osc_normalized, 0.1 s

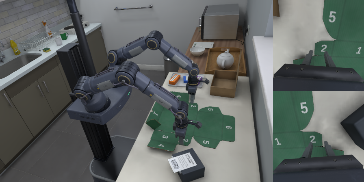R 599 -177 38, 0 8 -100, 0 -100 -8, 40. L 596 187 39, 0 -8 -100, 1 -100 8, 40. Base. Camera 764 -940 899, -38 74 -55, 92 37 -14

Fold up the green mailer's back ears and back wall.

[0.003, 0.000, -0.018, 0.000, 0.000, 0.000, 0.27, 0.003, -0.001, -0.018, 0.000, 0.000, 0.000, 0.27, 0.000, 0.000, 0.000]
